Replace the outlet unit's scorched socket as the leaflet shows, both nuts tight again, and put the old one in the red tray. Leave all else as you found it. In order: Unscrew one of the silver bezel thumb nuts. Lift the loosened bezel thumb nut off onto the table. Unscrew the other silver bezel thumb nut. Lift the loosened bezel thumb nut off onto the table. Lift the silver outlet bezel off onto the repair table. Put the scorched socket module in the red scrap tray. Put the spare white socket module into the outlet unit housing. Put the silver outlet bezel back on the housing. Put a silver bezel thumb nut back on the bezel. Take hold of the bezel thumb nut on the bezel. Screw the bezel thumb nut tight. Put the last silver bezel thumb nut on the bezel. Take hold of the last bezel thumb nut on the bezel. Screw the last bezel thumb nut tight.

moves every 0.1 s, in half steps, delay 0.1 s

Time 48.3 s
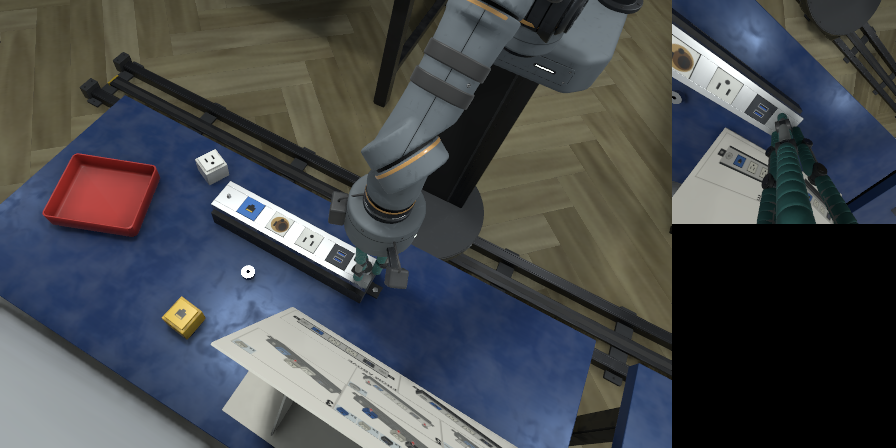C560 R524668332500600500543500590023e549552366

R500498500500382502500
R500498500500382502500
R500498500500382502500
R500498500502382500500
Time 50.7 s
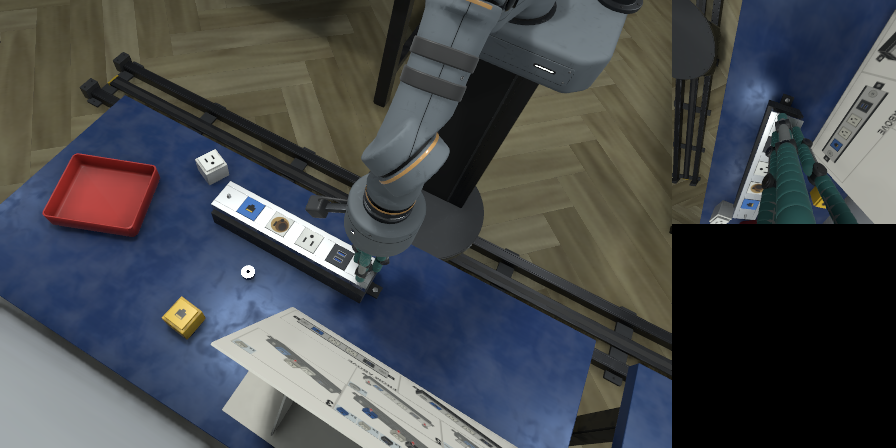C560 R524668332500600500538500408026e542552370

R498502500500620500500
R498502500500620500500
R500500502500618498500
R500500500500618498500
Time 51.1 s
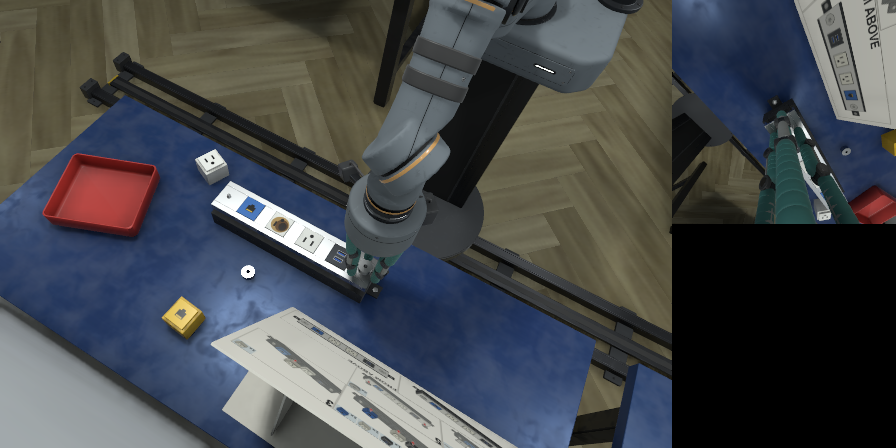C560 R524668331500600500451500413031e543551369

R500500500500618500500e513498491
R500500500500618500500
R500500500500618500500
R498500500500618500500
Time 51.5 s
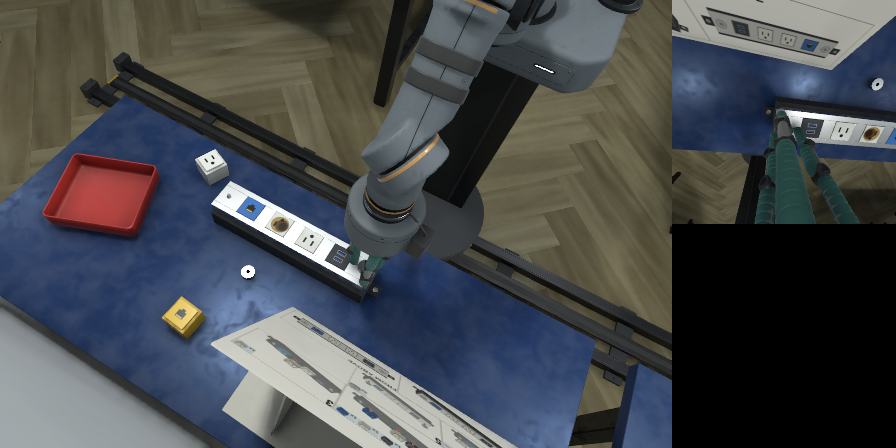C560 R524668331500600500401500484031e545551367

R498500500500616498500
R500500500500616498500
R500500500500618500500
R500500500500618500500
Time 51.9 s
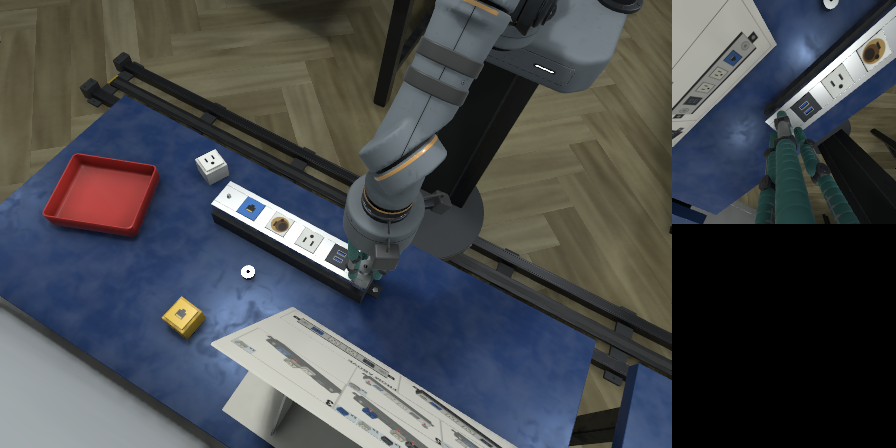C560 R524668332501600500425500567031e546552367

R500500500500618500500
R500500500500618500500
R500500500500618500500
R502500500500618500500
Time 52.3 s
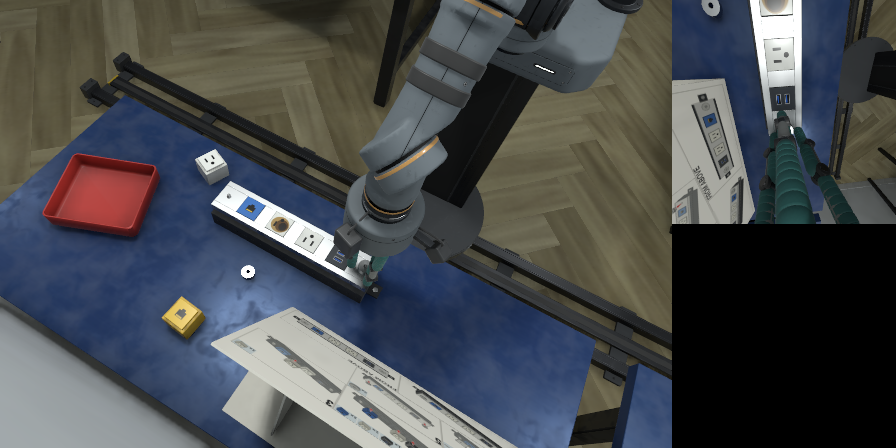C560 R524668332500600500506500600031e548552366

R500500500500618500500
R500500500500616500500
R500500500500616500500
R500500500500618500500
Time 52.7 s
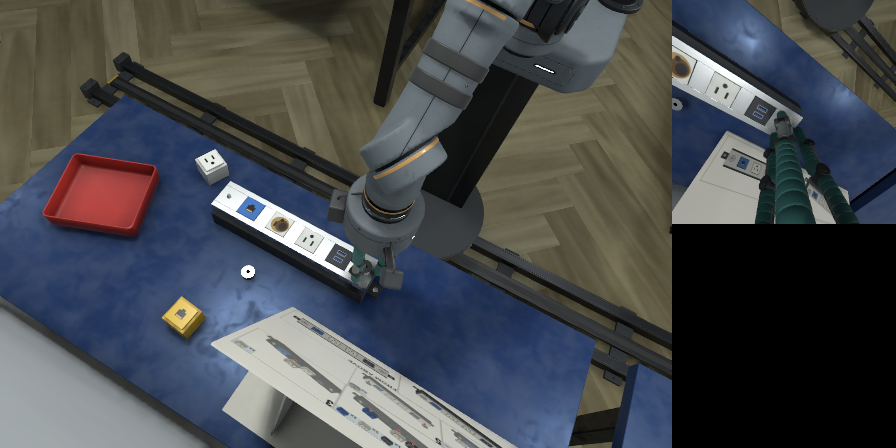C560 R524668332500600500581500558031e550553366

R500500500500602500486
R500500500500518500500
R500498500500430502500
R500498500500388502500
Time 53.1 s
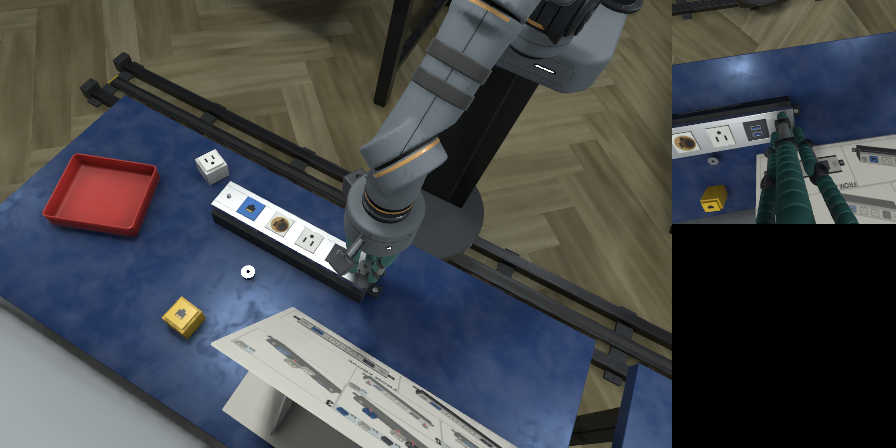C560 R524668332500600500597500523024e551553366

R500498500500380502500
R500498500500382500500
R500498500500382500500
R500498500500382500500
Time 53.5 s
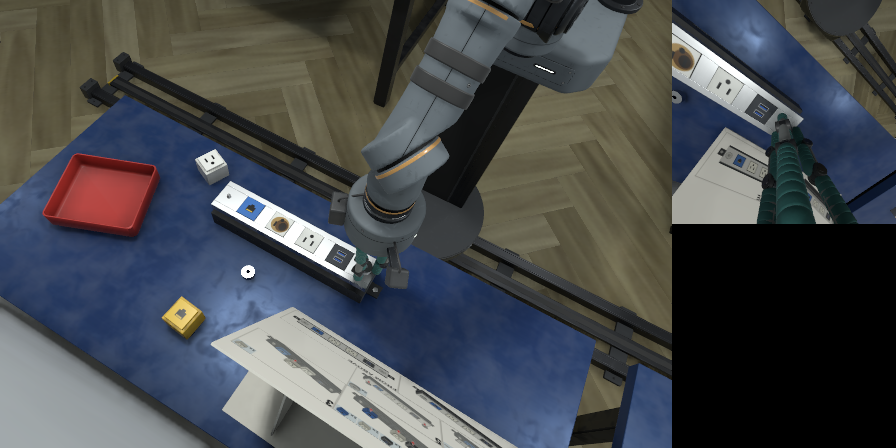C560 R524668332500600500543500590023e549552366

R500498500500382502500
R500498500500382502500
R500498500500382500500
R500498500500382500500
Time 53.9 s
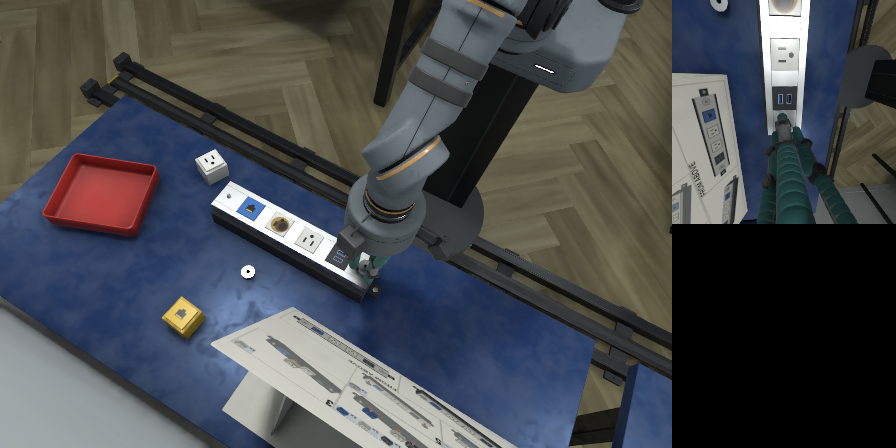C560 R524668332500600500456500590023e547551367

R500498500500382502500
R500498500500382502500
R500496500500382502500
R500496500500384502500
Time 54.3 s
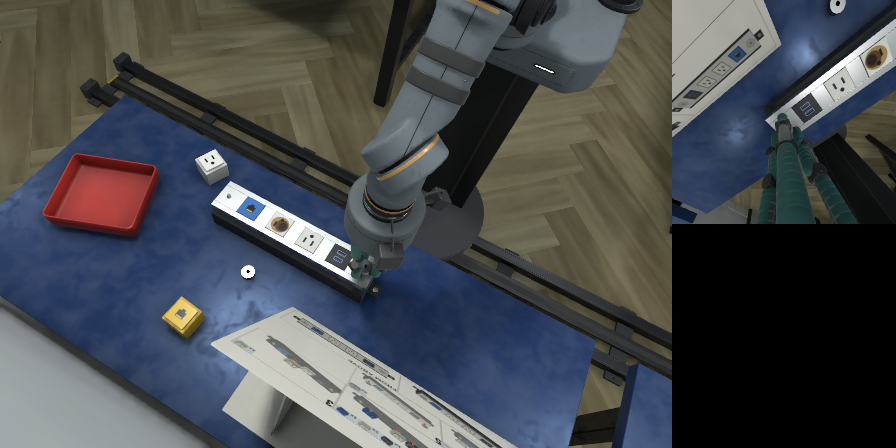C560 R524668332500600500402500522023e545551367

R500496500500382502500
R500496500500382500500
R500496500500382500500
R500496500500382502500
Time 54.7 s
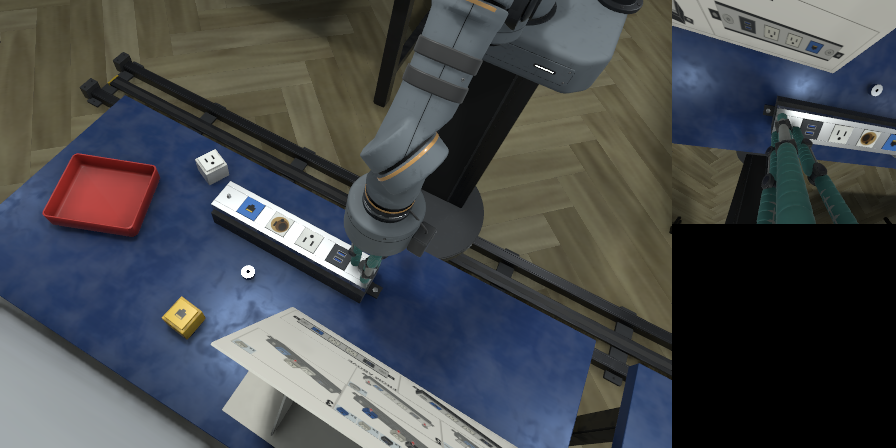C560 R524668332500600500422500438023e543551369

R500496500500382502500
R500496500500382502500
R502496500500382502500
R502496500500382502500
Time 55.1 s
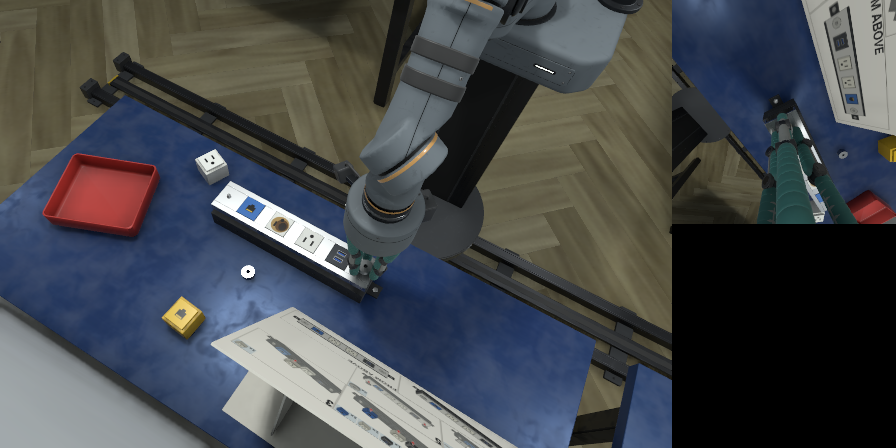C560 R524668332500600500500500400023e542552370

R502496500500390500500
R500496500500432500500
hold
hold
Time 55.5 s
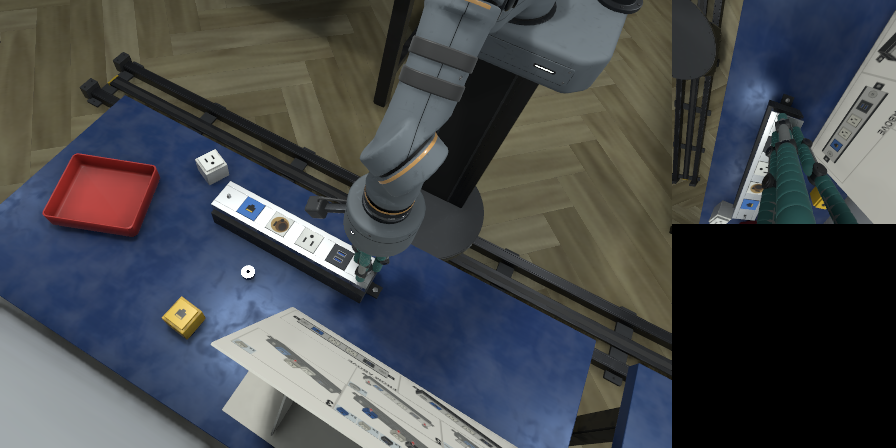C560 R524668332500600501560500420023e541552370

R502496500498500500500
hold
hold
R502498500500550500510
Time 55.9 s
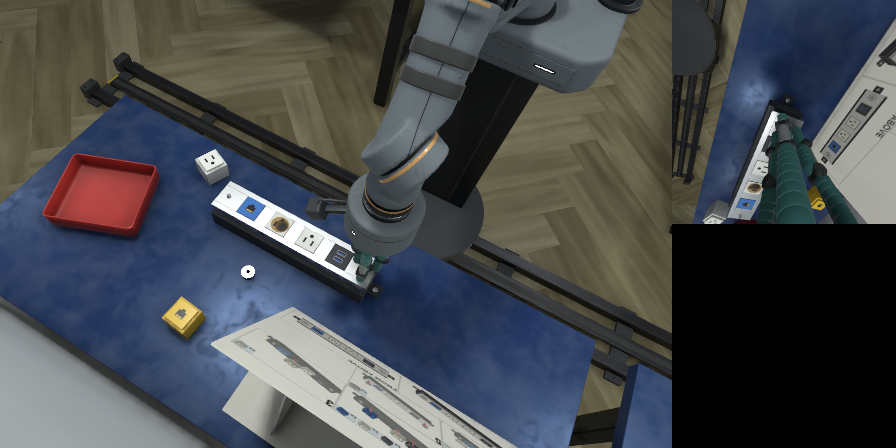C560 R524668332500600500560500420022e541552371

R500498500500600500508
R500500500500618498500
R500502500500618498500
R500502500500618500500
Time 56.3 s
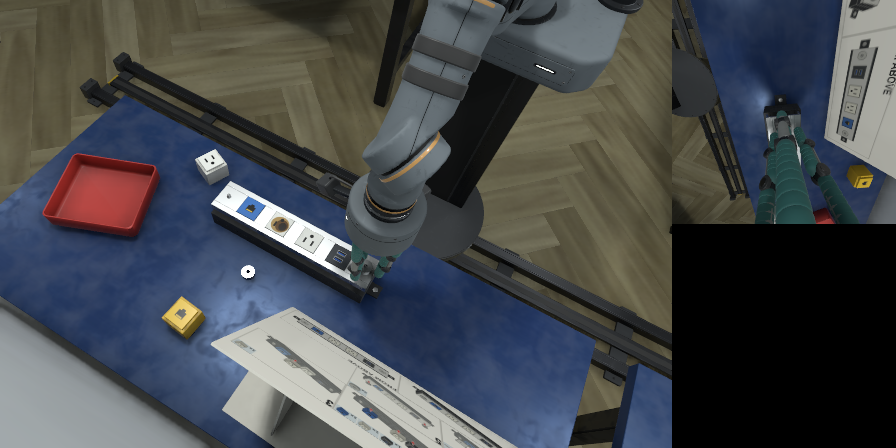C560 R524667331500600500494500400031e542552369

R500500502500618500500
R500500502500618500500
R500500500500618498500
R500500500500618498500e513500491
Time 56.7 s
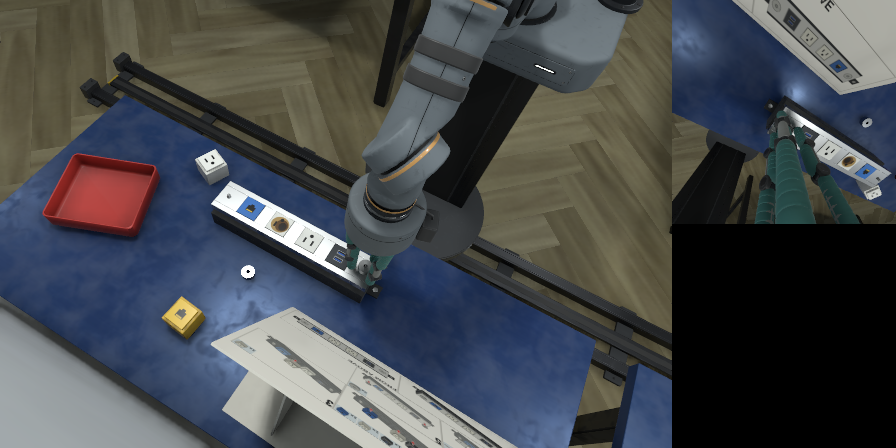C560 R524668332500600500418500443031e543551368

R500500500500618500500
R502500500500618500500
R500500500500616500500
R498500500500618500500
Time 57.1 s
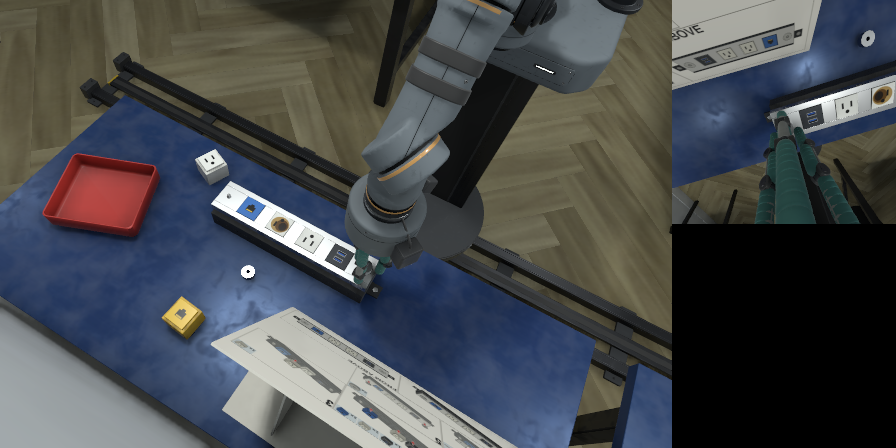C560 R524668331500600500404500528031e546551367

R500500500500618500500
R500500500500618500500
R500500500500616500500
R500500500500618500500
